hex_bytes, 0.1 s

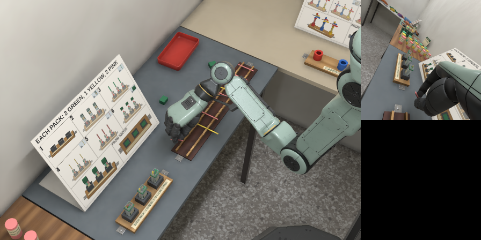R 1 1355 1006, -21 97 -10, -80 -23 -55, 0, tips 19 47 148, 22 67 149, 8 53 82, -13 49 73. Base. Camera 1449, 0 78 62, 100 -1 0

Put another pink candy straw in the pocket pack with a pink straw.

8418CC7FE8268BF87FFEB800800800800800800800800800800800800800800800
